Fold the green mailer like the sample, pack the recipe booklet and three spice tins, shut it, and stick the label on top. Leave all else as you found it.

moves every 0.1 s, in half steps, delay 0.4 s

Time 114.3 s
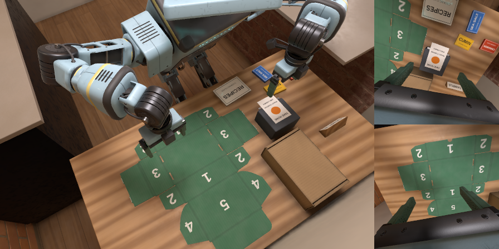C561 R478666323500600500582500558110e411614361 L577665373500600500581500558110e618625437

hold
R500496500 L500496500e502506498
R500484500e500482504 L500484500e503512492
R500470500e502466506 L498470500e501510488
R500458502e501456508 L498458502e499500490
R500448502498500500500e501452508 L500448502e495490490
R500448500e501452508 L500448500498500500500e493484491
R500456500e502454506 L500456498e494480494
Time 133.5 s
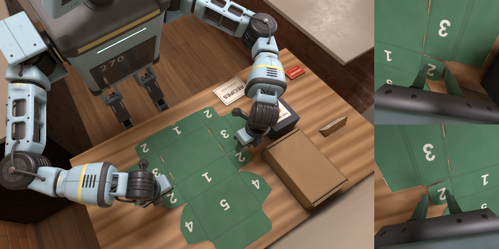C561 R470711292518598510585479548040e384648298 L546710335482598490585521549041e558646417

R515488510510500485500 L483488491491500517500
R511474506514500476500 L490472495486500524500e509500522
R514462506515500472500 L488462492485500525500e509498522
R522456512514500476500 L479456487486500524500e505500512
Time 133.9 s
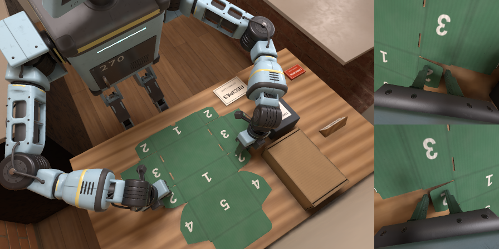C561 R472716293525596514583471548041e383650299 L544715334475596486583529548041e557649417

R532460519509500483500 L467460482491500517500
R542468524 L458468476
R550480527499500501500 L450482473501500499500
R551494529495500510500 L449494471506500492500
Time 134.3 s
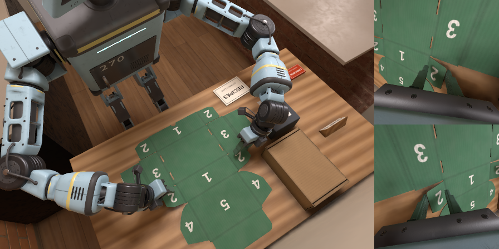C561 R475708295542588524576452543041e378651299 L541707332459588476576548544041e559649421

R553510530491500517500 L447510470509500483500
R547524527488500522500e582486506 L451522471512500478500
R540534523486500524500 L460536477514500476500
R532540517486500524500 L469540482512500478500
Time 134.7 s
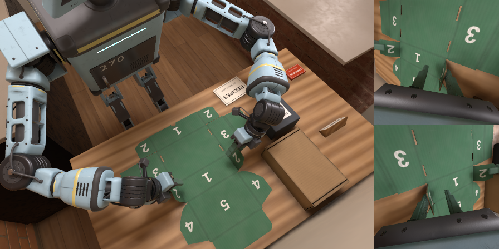C561 R485704301542588524576452544040e386651299 L531703326459588476576548544041e557649416

R521542513489500518500 L479542489509500483500e473500462
R511536509494500511500 L489536494506500489500
R504522504 L496522498
R500506500 L500506500501500499500
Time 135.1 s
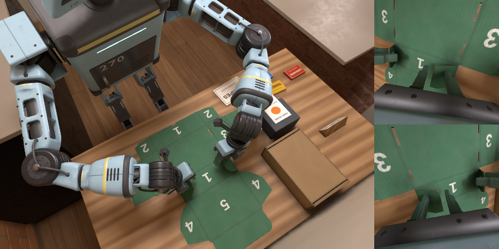C561 R494710306526595515583470548040e403649301 L522709321474595485583530548041e551648404

R489488494499500501500 L510488507501500499500
R474470486498500504500 L525470515503500497500
R454450474495500510500 L546450526506500492500
R439444475492500512500 L551444540508500488500
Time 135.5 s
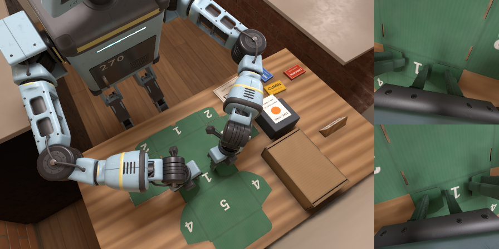C561 R496714307521597512584476548040e408650303 L520714320480597488584524549040e548648401

R426462512492500512500 L527462570508500488500
R418486552494500511500e443484482 L498486600506500489500e543480567
R408502575497500508500e433494486 L483502620504500493500e544488582
R402506580e424502492 L480506628e539496595
